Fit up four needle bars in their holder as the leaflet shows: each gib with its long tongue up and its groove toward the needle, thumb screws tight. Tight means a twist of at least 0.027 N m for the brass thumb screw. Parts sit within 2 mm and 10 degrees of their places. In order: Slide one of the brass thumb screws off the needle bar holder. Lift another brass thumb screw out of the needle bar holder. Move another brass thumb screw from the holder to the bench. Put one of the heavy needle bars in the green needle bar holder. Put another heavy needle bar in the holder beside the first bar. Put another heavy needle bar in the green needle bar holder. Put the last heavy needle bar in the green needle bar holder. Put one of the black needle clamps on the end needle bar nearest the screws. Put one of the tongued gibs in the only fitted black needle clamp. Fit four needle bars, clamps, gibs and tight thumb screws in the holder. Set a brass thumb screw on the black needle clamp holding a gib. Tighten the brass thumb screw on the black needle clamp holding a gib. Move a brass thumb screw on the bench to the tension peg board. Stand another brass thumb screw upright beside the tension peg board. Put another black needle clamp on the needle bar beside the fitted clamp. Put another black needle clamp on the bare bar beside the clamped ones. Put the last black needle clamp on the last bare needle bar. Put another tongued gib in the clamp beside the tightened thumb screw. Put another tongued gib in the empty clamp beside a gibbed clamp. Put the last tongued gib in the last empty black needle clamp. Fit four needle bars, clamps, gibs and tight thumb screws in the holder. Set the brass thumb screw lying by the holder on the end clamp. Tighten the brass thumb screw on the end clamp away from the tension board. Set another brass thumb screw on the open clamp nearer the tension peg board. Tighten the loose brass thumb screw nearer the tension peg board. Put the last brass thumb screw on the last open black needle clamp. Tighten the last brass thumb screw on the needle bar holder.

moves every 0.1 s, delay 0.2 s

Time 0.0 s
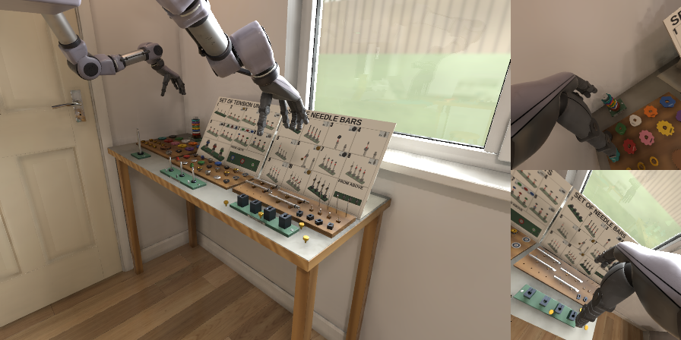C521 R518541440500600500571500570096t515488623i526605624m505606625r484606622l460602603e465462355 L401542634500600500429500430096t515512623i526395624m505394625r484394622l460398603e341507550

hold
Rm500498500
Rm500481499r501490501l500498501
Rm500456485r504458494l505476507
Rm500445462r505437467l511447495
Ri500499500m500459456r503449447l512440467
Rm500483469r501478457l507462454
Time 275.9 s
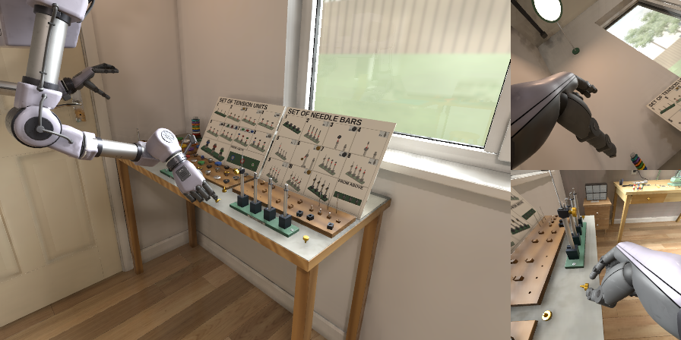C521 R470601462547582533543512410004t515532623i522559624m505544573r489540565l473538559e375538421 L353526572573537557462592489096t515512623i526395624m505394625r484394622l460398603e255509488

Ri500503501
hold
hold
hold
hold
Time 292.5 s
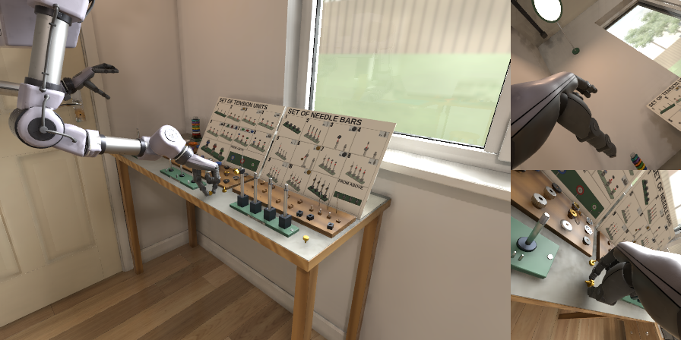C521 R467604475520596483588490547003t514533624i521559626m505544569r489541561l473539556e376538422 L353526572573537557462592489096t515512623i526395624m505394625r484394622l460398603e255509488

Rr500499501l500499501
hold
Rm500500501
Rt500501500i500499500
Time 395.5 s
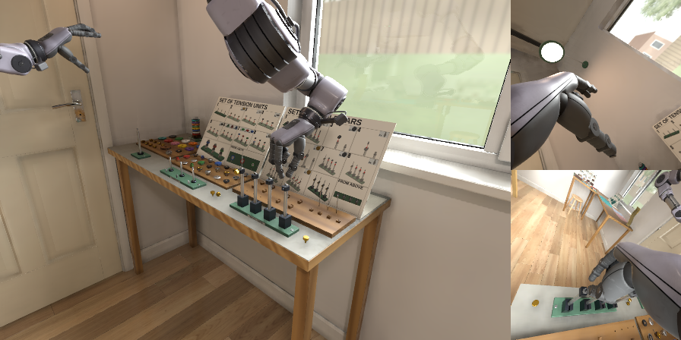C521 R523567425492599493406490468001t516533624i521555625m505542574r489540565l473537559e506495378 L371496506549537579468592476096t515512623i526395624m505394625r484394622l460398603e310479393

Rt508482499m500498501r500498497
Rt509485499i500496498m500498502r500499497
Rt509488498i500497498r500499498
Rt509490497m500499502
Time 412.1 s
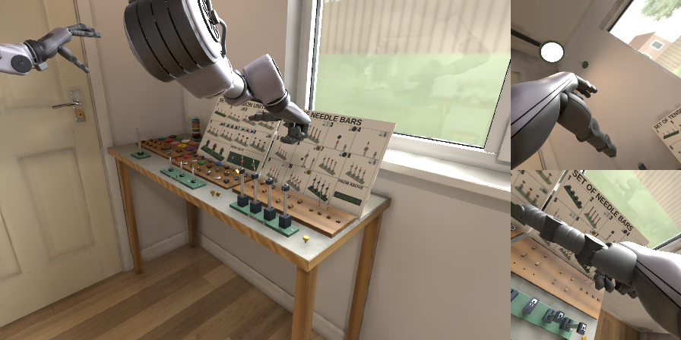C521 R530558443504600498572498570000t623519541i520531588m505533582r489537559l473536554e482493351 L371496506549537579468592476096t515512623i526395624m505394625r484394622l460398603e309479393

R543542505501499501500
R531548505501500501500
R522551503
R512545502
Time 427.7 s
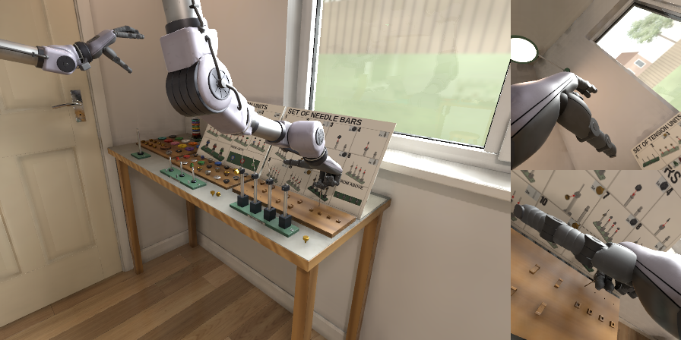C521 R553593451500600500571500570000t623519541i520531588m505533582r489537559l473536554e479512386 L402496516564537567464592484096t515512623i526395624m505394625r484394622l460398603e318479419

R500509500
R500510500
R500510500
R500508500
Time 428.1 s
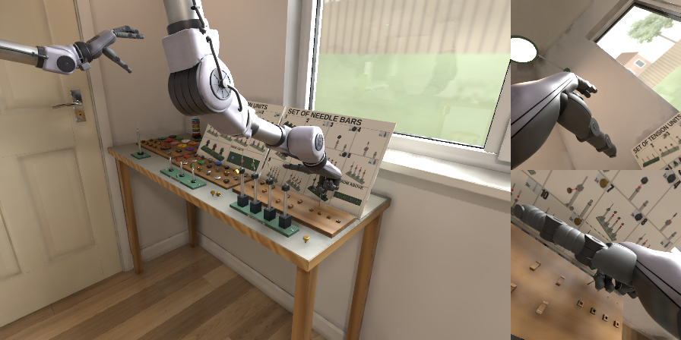C521 R553597451500600500571500570000t623519541i520531588m505533582r489537559l473536554e480512388 L402496516564537567464592484096t515512623i526395624m505394625r484394622l460398603e318479419

R500506500
hold
hold
hold
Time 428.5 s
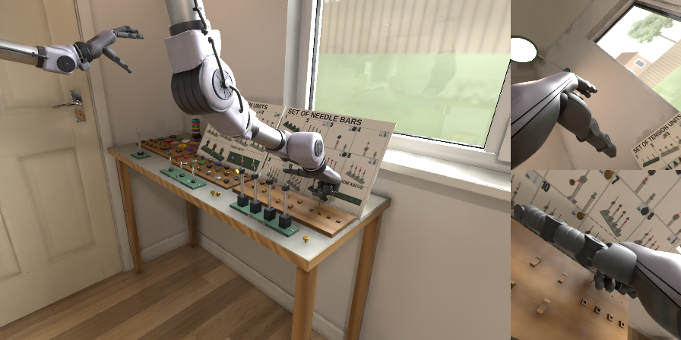C521 R553600451500600500571500570000t623519541i520531588m505533582r489537559l473536554e481512390 L402496516564537567464592484096t515512623i526395624m505394625r484394622l460398603e318479419

R500498500
R500496500
R500493500
R500490500
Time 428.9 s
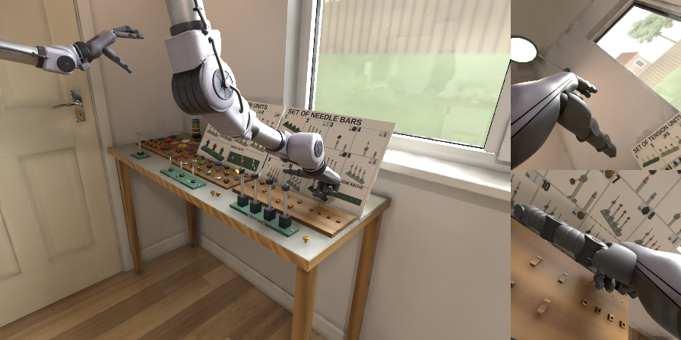C521 R553600451500600500571500570000t623519541i520531588m505533582r489537559l473536554e480512390 L402496516564537567464592484096t515512623i526395624m505394625r484394622l460398603e318479419

R499483499
R498476497
R494467494
R490460490499500499500
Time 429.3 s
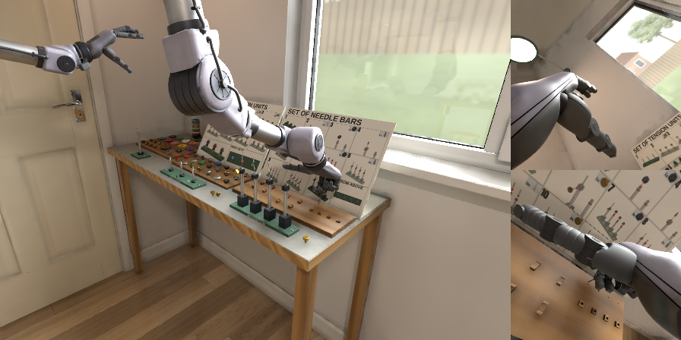C521 R552596451500600500571500570000t623519541i520531588m505533582r489537559l473536554e479512387 L402496516564537567464592484096t515512623i526395624m505394625r484394622l460398603e318479419

R482456483
R476455476499500498500
R469462468499500498500
R464469464499501499500
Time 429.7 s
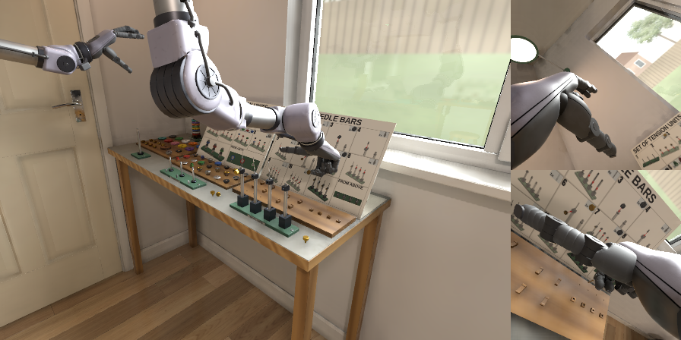C521 R548580447502600499571499570000t623519541i520531588m505533582r489537559l473536554e475511375 L402496516564537567464592484096t515512623i526395624m505394625r484394622l460398603e318479419

R461478461498501499500
R462486462498501498500
R469496470499500498500
R476501477499500499500
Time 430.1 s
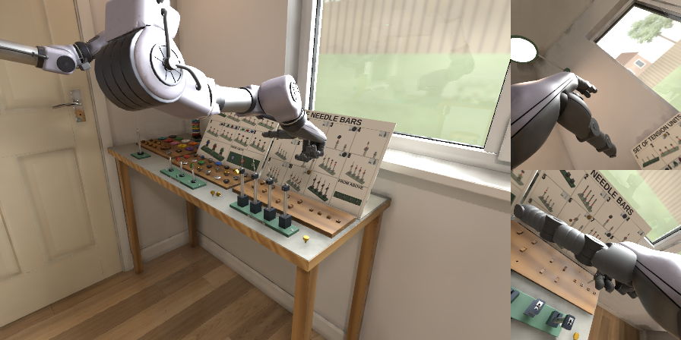C521 R534566433505600497572499569000t623519541i520531588m505533582r489537559l473536554e464504355 L402496516565537567464592484096t515512623i526395624m505394625r484394622l460398603e318479419

R487504487
R494505494
R498503498
R499502499
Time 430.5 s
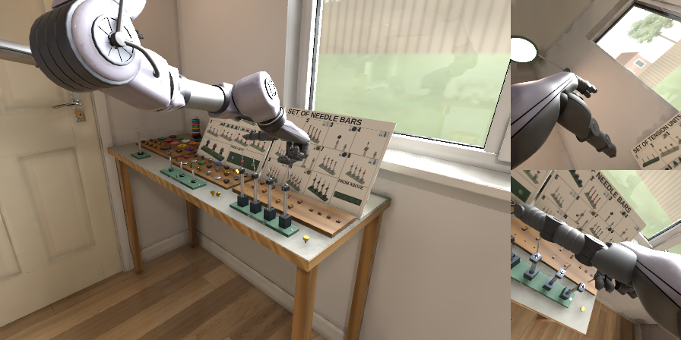C521 R523565423507600496572498569000t623519541i520531588m505533582r489537559l473536554e454498347 L402496516564537567464592484096t515512623i526395624m505394625r484394622l460398603e318479419

hold
hold
hold
hold
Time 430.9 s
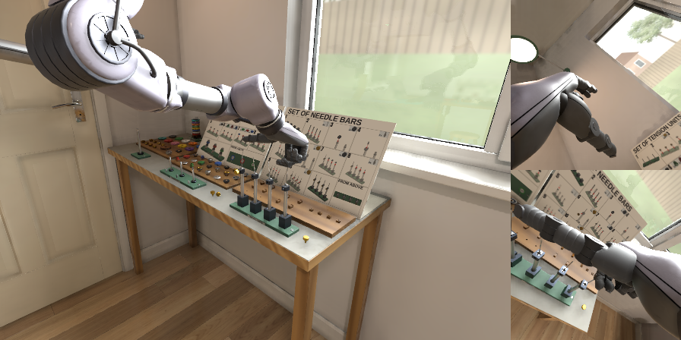C521 R523566423507600496572498569000t623519541i520531588m505533582r489537559l473536554e453497347 L402496516564537567464592484096t515512623i526395624m505394625r484394622l460398603e318479419

hold
hold
hold
hold
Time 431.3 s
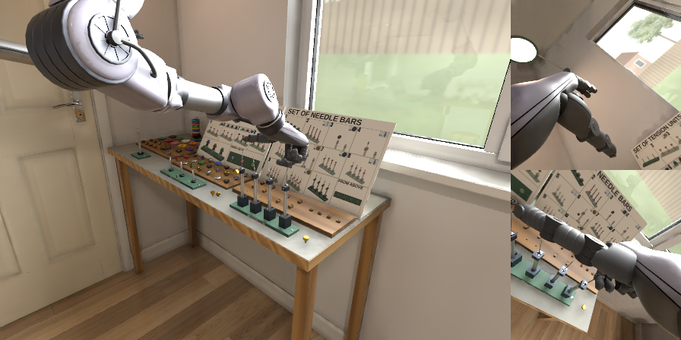C521 R523566423507600495572498569000t623519541i520531588m505533582r489537559l473536554e453497347 L402496516564537567464592484096t515512623i526395624m505394625r484394622l460398603e318479419

hold
R500500500501500498500
R499500500
R499501500
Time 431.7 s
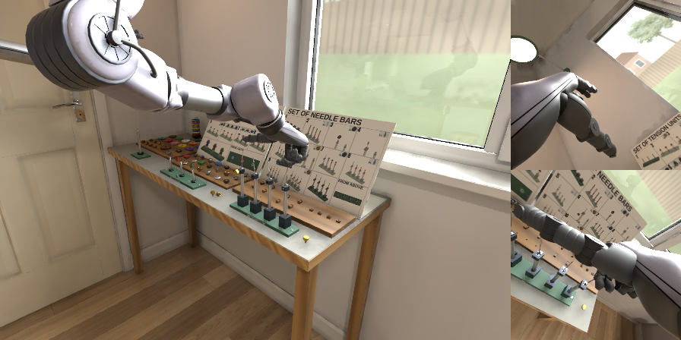C521 R523566423507600496572498569000t623519541i520531588m505533582r489537559l473536554e453497347 L402496516564537567464592484096t515512623i526395624m505394625r484394622l460398603e318479419

R500502500
R500502500
R500503500
R499503500
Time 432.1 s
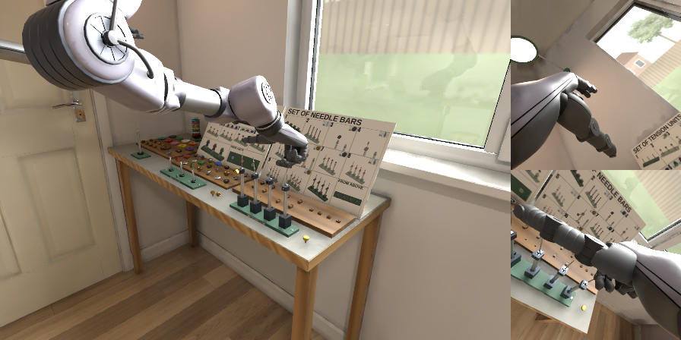C521 R523566423508600496572497569000t623519541i520531588m505533582r489537559l473536554e452497347 L402496516564537567464592484096t515512623i526395624m505394625r484394622l460398603e318479419

R499503499
R498502498
R499502499
R500502500
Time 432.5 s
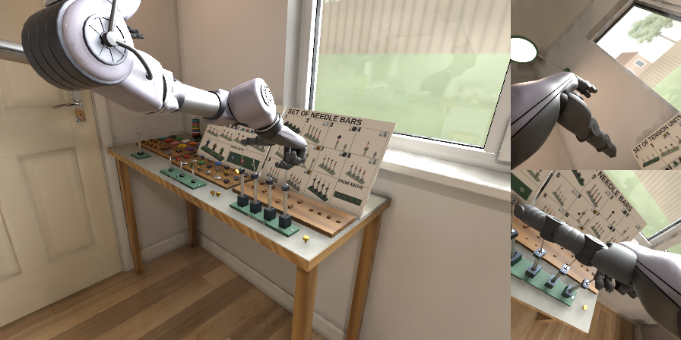C521 R522568423508600496572497569000t623519541i520531588m505533582r489537559l473536554e452497347 L402496516564537567464592484096t515512623i526395624m505394625r484394622l460398603e318479419

hold
R501501500
R501501501
R502500502
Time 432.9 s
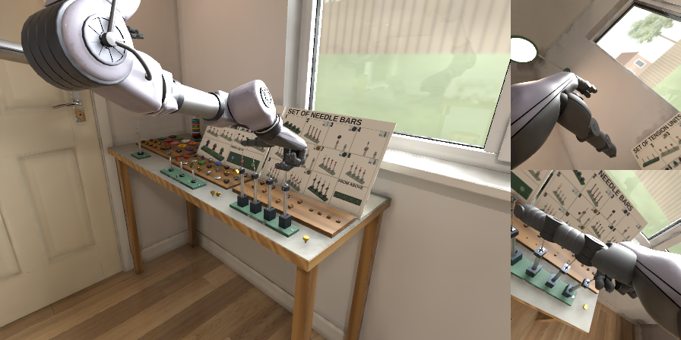C521 R522568422508600496572497569000t623519541i520531588m505533582r489537559l473536554e451497347 L402496516564537567464592484096t515512623i526395624m505394625r484394622l460398603e318479419

hold
R501500501
R500502500
R500504500
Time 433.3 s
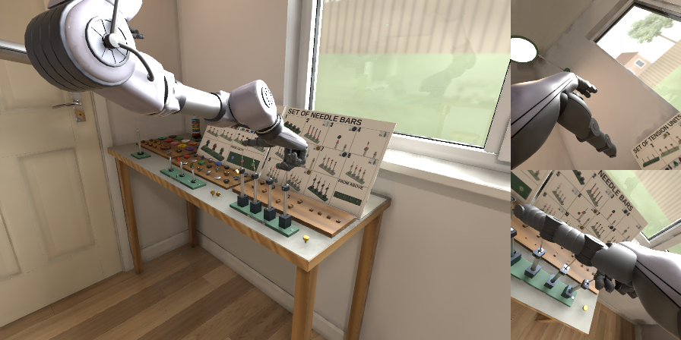C521 R523568423508600496572497569000t623519541i520531588m505533582r489537559l473536554e452498348 L402496516564537567464592484096t515512623i526395624m505394625r484394622l460398603e318479419

R500504500
R500503500
hold
hold
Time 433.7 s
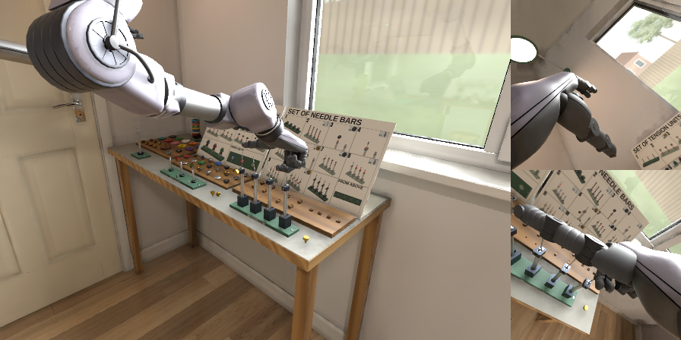C521 R523570423508600496572497569000t623519541i520531588m505533582r489537559l473536554e452498348 L402496516564537567464592484096t515512623i526395624m505394625r484394622l460398603e318479419

hold
R500501500
R500502500
R500503500
R500503500
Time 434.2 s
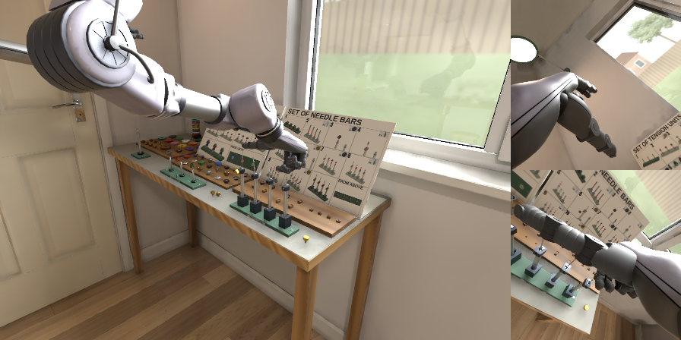C521 R523570423508600496572497569000t623519541i520531588m505533582r489537559l473536554e452498349 L402496516564537567464592484096t515512623i526395624m505394625r484394622l460398603e318479419

R500503500
R500503500
hold
hold
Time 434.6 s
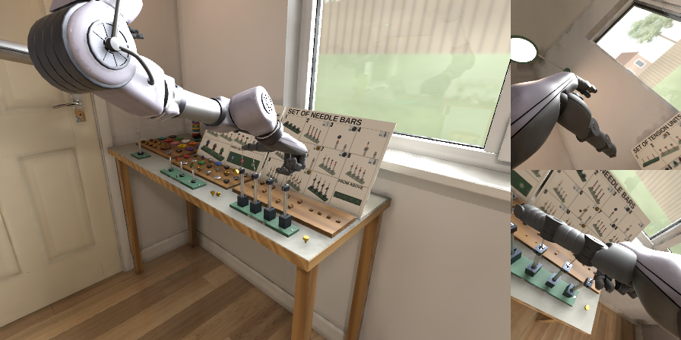C521 R523571423508600496572496569000t623519541i520531588m505533582r489537559l473536554e452499349 L402496516564537567464592484096t515512623i526395624m505394625r484394622l460398603e318479419

hold
R499500499
R498500498
R496500496
R495500495
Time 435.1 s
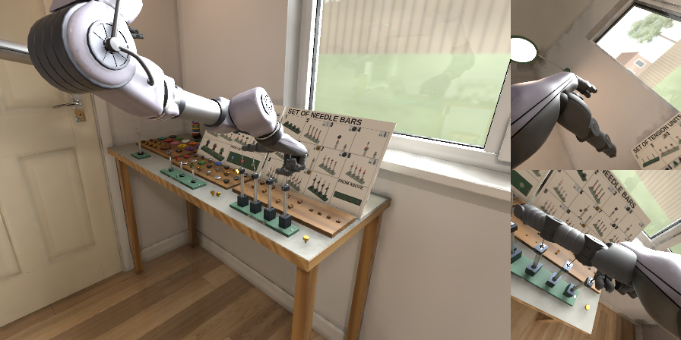C521 R523572423508600496572497569000t623519541i520531588m505533582r489537559l473536554e452499349 L402496516564537567464592484096t515512623i526395624m505394625r484394622l460398603e318479419

R495500495
R495500495
R496500496
R497500497
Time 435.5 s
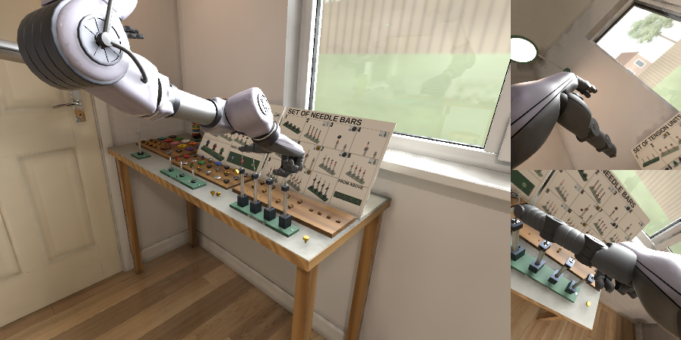C521 R521572421508600496572497569000t623519541i520531588m505533582r489537559l473536554e450497348 L402496516564537567464592484096t515512623i526395624m505394625r484394622l460398603e318479419

R498500498
hold
hold
hold
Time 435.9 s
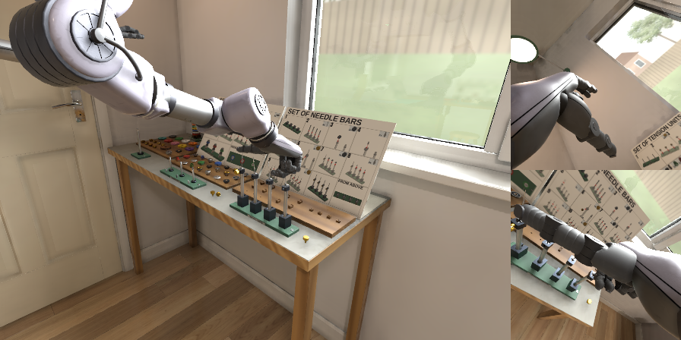C521 R520572420508600496572496569000t623519541i520531588m505533582r489537559l473536554e449496347 L402496516564537567464592484096t515512623i526395624m505394625r484394622l460398603e318479419

R500498500
R500495500
R500491500
R500487500
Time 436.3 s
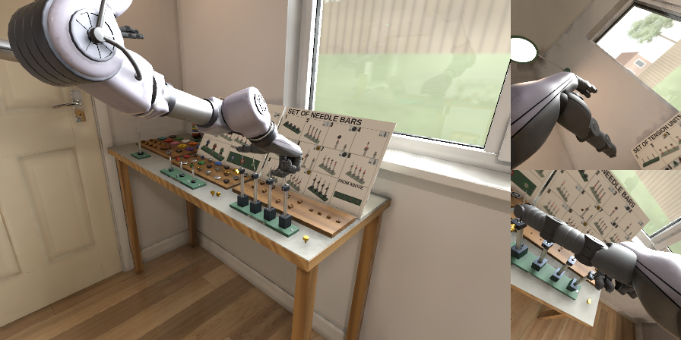C521 R520571420508600496572496569000t623519541i520531588m505533582r489537559l473536554e449496346 L402496516564537567464592484096t515512623i526395624m505394625r484394622l460398603e318479419

R500481500
R501477500
R501475500
R500477500
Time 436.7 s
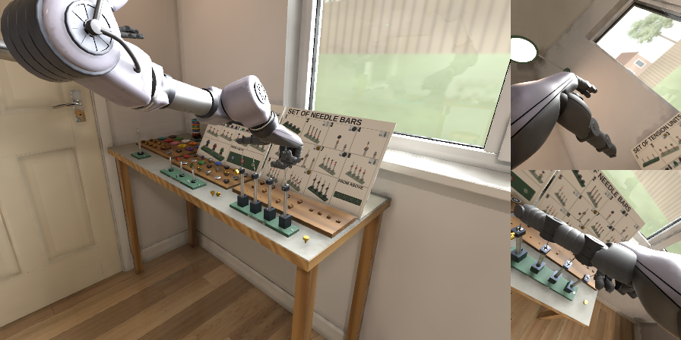C521 R520565420508600496572496569000t623519541i520531588m505533582r489537559l473536554e449495344 L402496516564537567464592484096t515512623i526395624m505394625r484394622l460398603e318479419

R500480500
R500485500
R500492500
hold
